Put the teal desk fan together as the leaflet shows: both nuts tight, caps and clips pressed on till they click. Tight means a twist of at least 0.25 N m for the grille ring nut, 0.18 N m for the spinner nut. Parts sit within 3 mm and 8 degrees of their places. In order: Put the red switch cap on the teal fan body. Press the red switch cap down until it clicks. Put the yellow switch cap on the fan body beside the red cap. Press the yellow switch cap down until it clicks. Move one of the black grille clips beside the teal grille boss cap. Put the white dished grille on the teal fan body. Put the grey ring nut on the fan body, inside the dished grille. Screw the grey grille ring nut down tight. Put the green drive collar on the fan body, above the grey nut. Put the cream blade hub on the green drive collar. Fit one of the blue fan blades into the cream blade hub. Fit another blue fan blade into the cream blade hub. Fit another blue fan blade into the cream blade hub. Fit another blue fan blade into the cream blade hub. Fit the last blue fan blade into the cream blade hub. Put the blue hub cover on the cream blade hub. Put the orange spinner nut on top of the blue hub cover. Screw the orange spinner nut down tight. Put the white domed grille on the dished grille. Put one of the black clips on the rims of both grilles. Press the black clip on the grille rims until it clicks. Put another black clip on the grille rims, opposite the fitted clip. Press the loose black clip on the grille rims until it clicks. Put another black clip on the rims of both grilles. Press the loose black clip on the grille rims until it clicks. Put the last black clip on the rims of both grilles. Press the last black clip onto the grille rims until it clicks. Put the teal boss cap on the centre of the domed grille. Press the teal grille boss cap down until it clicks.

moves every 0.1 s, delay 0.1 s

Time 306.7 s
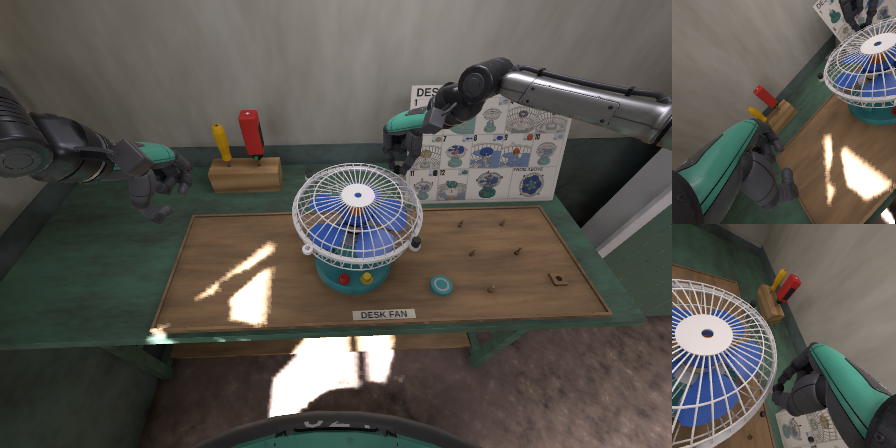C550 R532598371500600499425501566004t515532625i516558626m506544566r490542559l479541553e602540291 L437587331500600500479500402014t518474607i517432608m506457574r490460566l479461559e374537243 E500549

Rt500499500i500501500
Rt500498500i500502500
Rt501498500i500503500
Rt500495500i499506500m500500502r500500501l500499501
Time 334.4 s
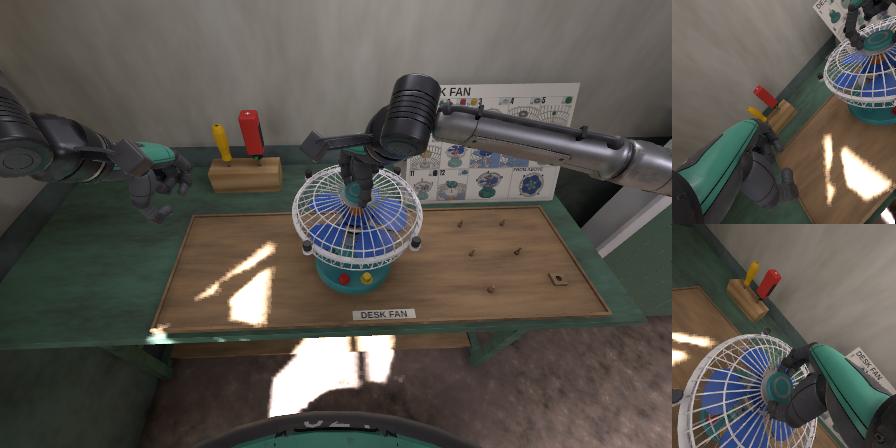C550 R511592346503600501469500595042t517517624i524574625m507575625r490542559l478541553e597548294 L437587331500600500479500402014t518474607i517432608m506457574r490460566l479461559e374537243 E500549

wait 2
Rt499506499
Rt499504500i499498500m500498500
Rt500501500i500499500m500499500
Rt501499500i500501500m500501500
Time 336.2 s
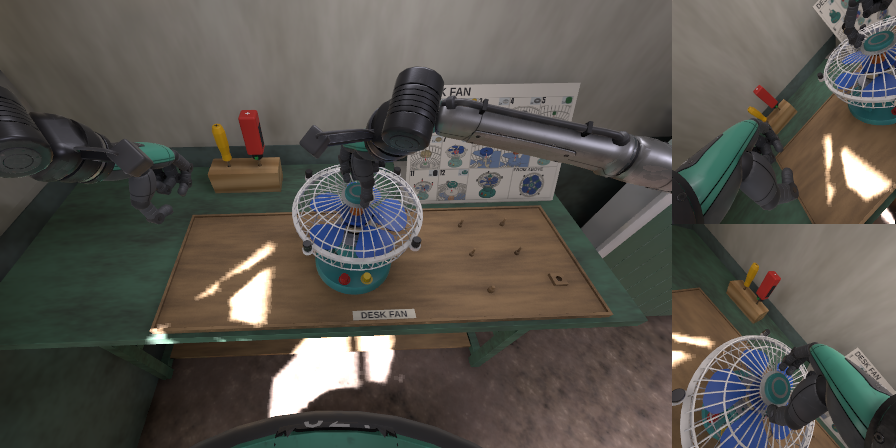C550 R511590345502600500469500595053t515513624i524580625m507581625r490540565l479539558e598547294 L437587331500600500479500402014t518474607i517432608m506457574r490460566l479461559e374537243 E500549

Rt500510500i500490500m500491500
Rt500512500i500488500m500488500
R500501500t500501500i500500501m500499500
Rt500505499i500499500m500498499r500500499
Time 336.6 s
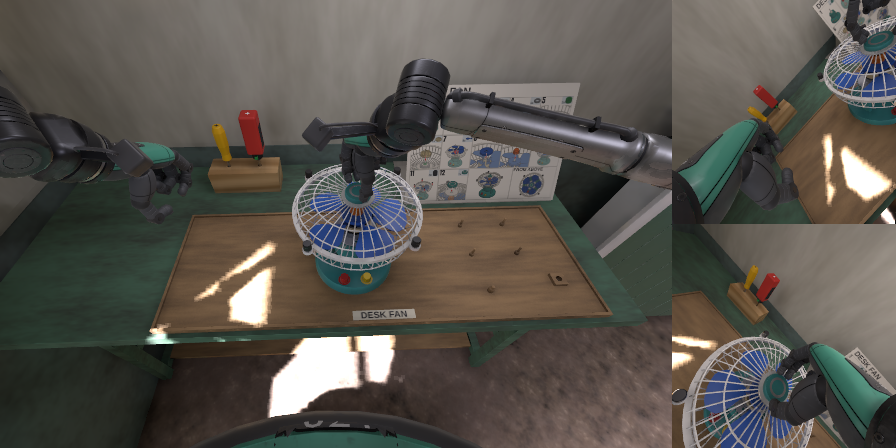C550 R511589345501600499469501595034t515522624i524571625m507571625r490540566l478539559e598547293 L437587331500600500479500402014t518474607i517432608m506457574r490460566l479461559e374537243 E500549

Rt500501500i500497500m500497500r500500501
R500500500t500503500m500496500
R500501500t500503501m500496501
Rt500505500i500498500m500499500r500500499
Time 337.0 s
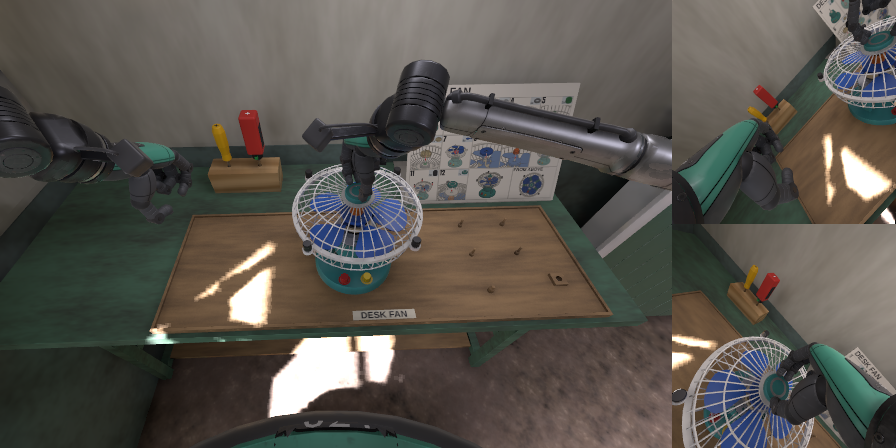C550 R511589345501600499469501595029t515524624i524568625m507569625r490540567l478539559e598547293 L437587331500600500479500402014t518474607i517432608m506457574r490460566l479461559e374537243 E500549

R500503500500500501500t499500500i500499500r500500499
R500505500t499501500m500499500
R500506499
R501507499
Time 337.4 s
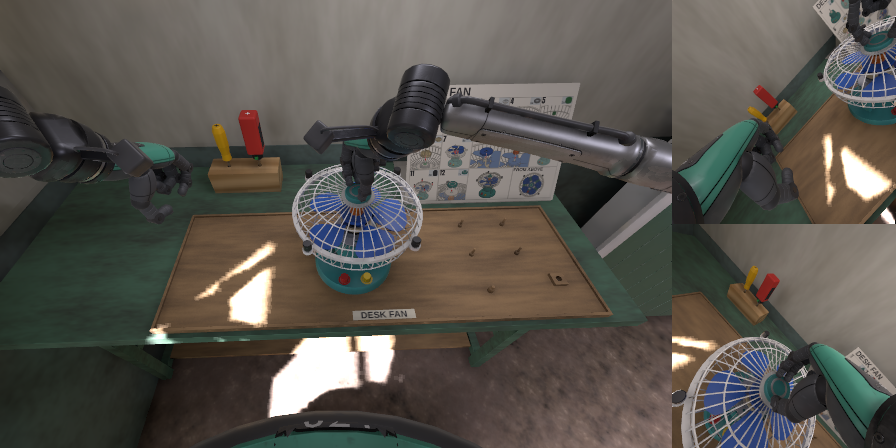C549 R511590346500600500469500595026t515526625i524566625m507568625r490540566l478539559e599548293 L437587331500600500479500402014t518474607i517432608m506457574r490460566l479461559e374537243 E500549

R501508499
R501509499i500501501
hold
Ri500502501
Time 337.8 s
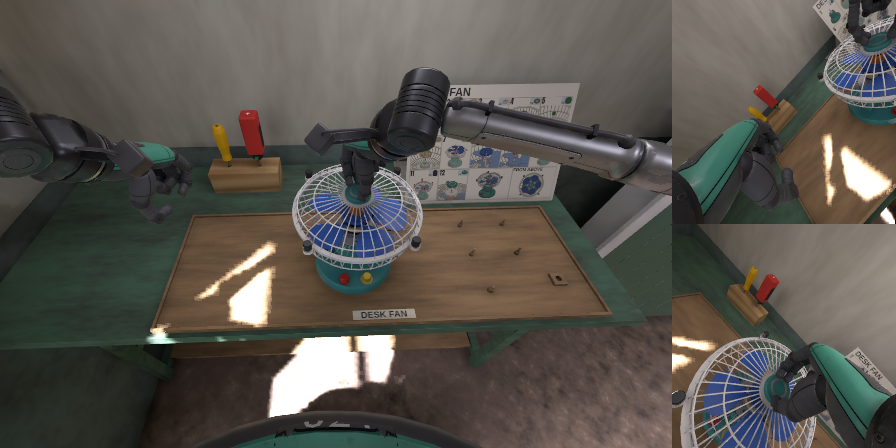C549 R511590346499600501469499595025t515526625i524566625m507567625r490540566l478539559e599548293 L437587331500600500479500402014t518474607i517432608m506457574r490460566l479461559e374537244 E500549

Rm499500501
Ri500503501
R501506499
R501497499t501501500
R503487498t501497499i501507500m500504500
R510480494t500491500i501511500m500510500
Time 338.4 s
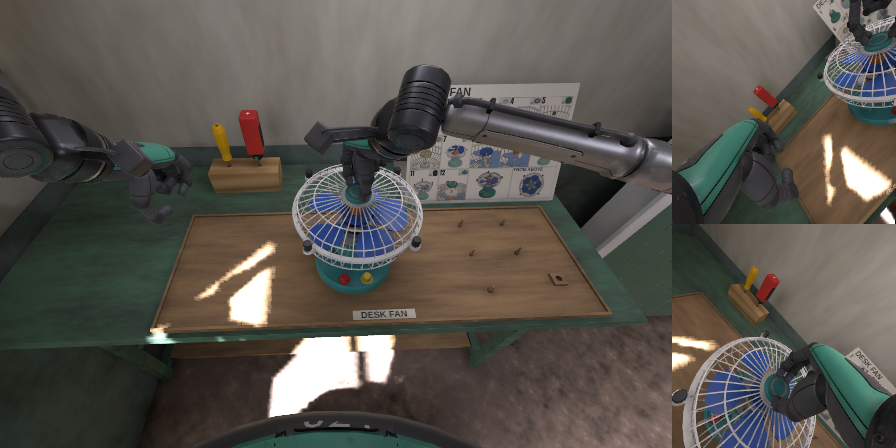C550 R511588345500600500469500595027t515526625i524569626m506568626r490540566l478539559e599547293 L437587331500600500479500402014t518474607i517432608m506457574r490460566l479461559e374537243 E500549

R519479487t500486500i500513500m501514500
R532480478t500483500i500514500m501516500
R541480472t500488500e535486468
R547481470
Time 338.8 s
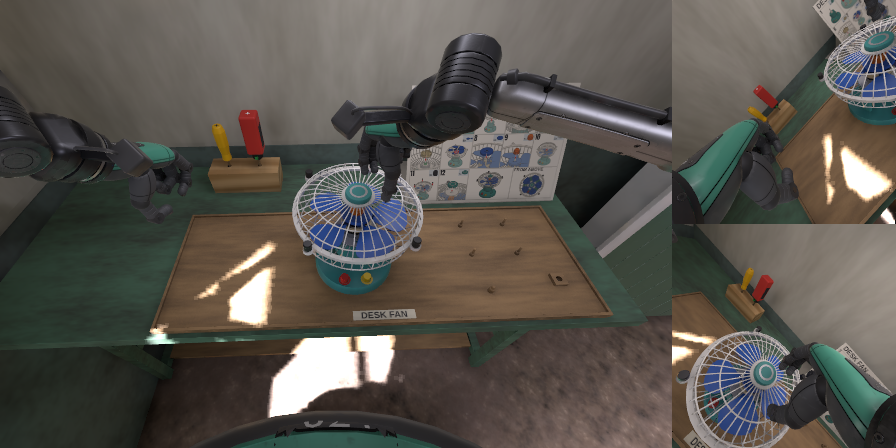C550 R523579338500600500469500595061t515509624i524585626m507585626r490540566l478539559e610543284 L437587331500600500479500402014t518474607i517432608m506457574r490460566l479461559e375537243 E500549

R548482470
R547482470
R543483471499500499500
R534486476
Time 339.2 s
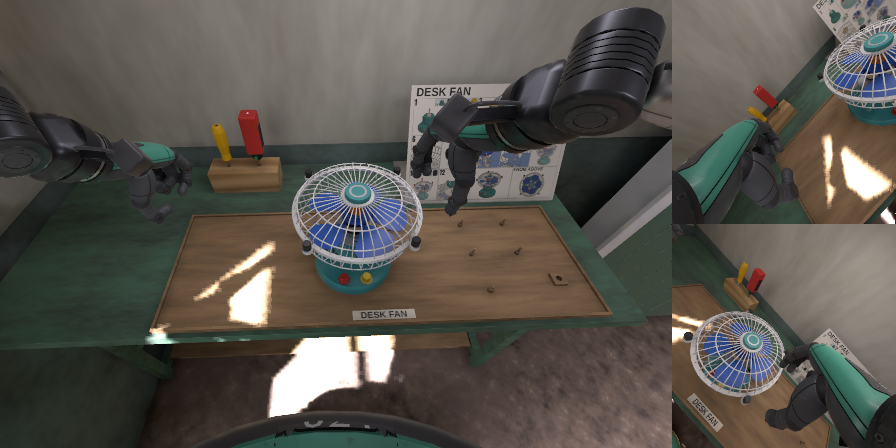C550 R541572326500600500469500595065t515507624i524587626m507587626r490540566l478539559e624538264 L437587331500600500479500402014t518474607i517432608m506457574r490460566l479461559e374537243 E500549

R524491483
R512496492
hold
R500500501
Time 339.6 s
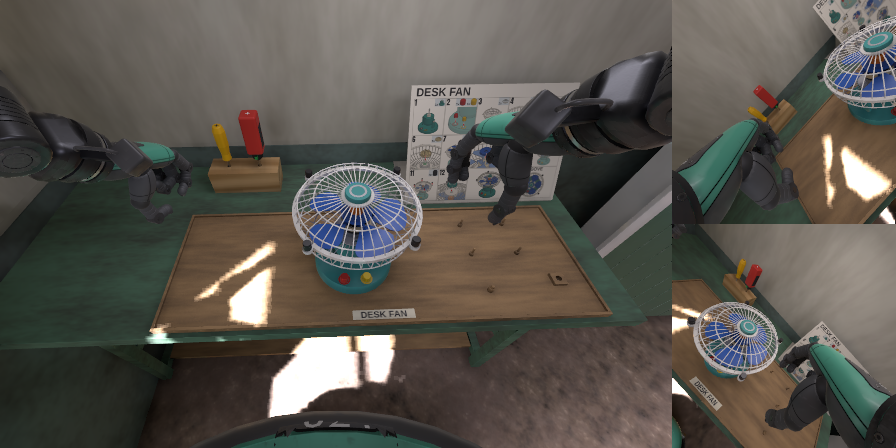C549 R548570321500600500469500595065t515507624i524587626m507587626r490540566l478539559e628536255 L437587331500600500479500402014t518474607i517432608m506457574r490460566l479461559e374537243 E500549

hold
hold
hold
hold
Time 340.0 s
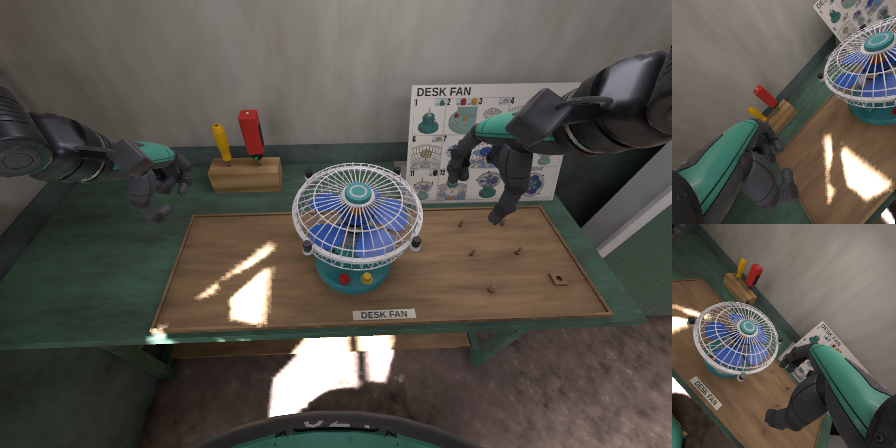C550 R548570321500600500469501595065t515507624i524587626m507587626r490540566l478539559e628536255 L437587331500600500479500402014t518474607i517432608m506457574r490460566l479461559e374537243 E500549

hold
hold
hold
hold
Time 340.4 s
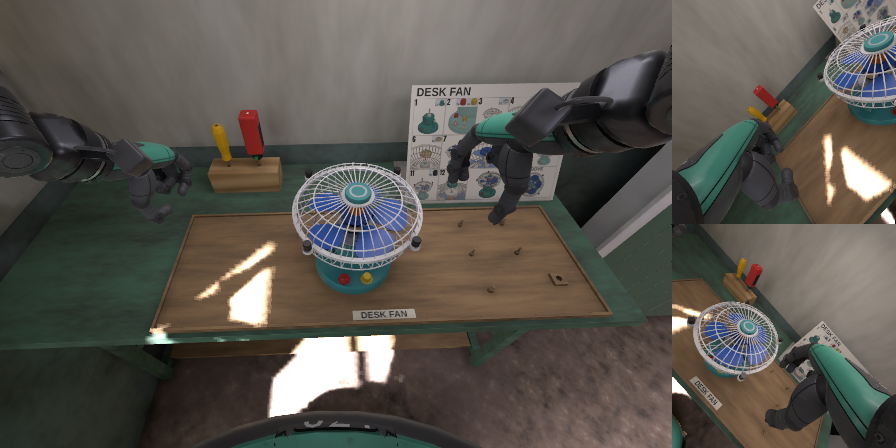C550 R548570321500600500469501595065t515507624i524587626m507587626r490540566l478539559e628536255 L437587331500600500479500402014t518474607i517432608m506457574r490460566l479461559e374537243 E500549

hold
hold
hold
hold
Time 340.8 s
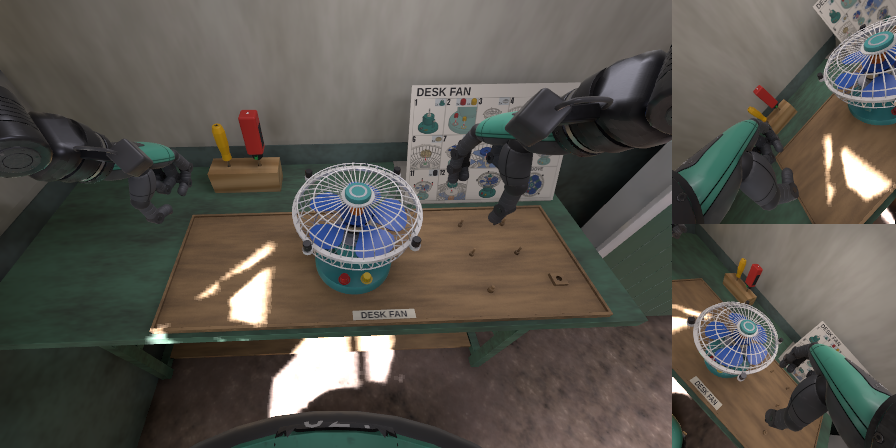C550 R548570321500600500469501595065t515507624i524587626m507587626r490540566l478539559e627536255 L437587331500600500479500402014t518474607i517432608m506457574r490460566l479461559e374537243 E500549

done
